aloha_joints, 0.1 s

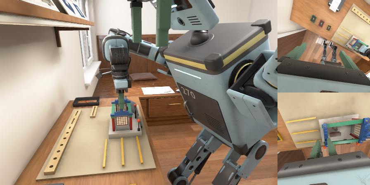R joints 142 35 -105 121 -74 79 92, 406 -123 169, 0 0 -100, -16 -99 0, 23. L joints 166 38 -96 86 -53 115 -126, 438 229 460, 0 0 -100, 0 -100 0, 110. Torso joints 387. Base. Camera 592 573 478, -34 -88 -34, -93 37 -2
[2.898, 0.667, -1.684, 1.499, -0.919, 2.001, -2.201, 1.00, 2.478, 0.608, -1.838, 2.115, -1.293, 1.384, 1.600, 0.21, 0.387, 0.000, 0.000, 0.000]

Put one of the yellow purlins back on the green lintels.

[2.898, 0.667, -1.684, 1.499, -0.919, 2.001, -2.201, 1.00, 2.453, 0.546, -1.813, 2.061, -1.295, 1.392, 1.465, 0.21, 0.387, 0.000, 0.000, 0.000]
